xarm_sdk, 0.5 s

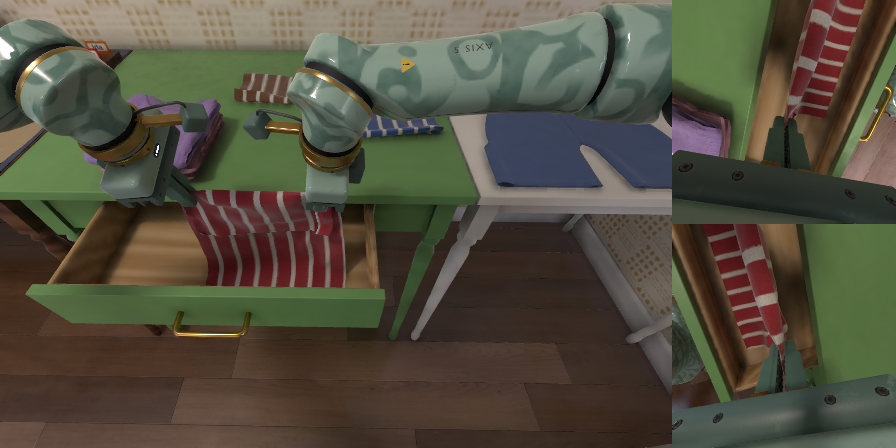R 553 23 859, 26 12 -96, 97 -1 26, 5. L 553 221 868, 27 -12 -96, -96 -2 -27, 3. Base. Head 0 50. Camera 223 0 1197, 64 0 -77, 0 -100 0
right.set_servo_cartesian([552.8, 23.3, 858.8, 164.7, -6.7, 91.5])
right.set_gripper_position(41)
left.set_servo_cartesian([552.8, 221.4, 868.1, -164.3, -7.0, -90.9])
left.set_gripper_position(20)
base.move(0.0, 0.0, 0.0)
head.move(0.0, 50.0)

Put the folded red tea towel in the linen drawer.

right.set_servo_cartesian([578.8, 23.4, 832.2, 159.8, -6.5, 91.7])
right.set_gripper_position(32)
left.set_servo_cartesian([578.8, 221.8, 840.2, -159.3, -6.9, -91.0])
left.set_gripper_position(0)
base.move(-0.1, 0.1, 0.0)
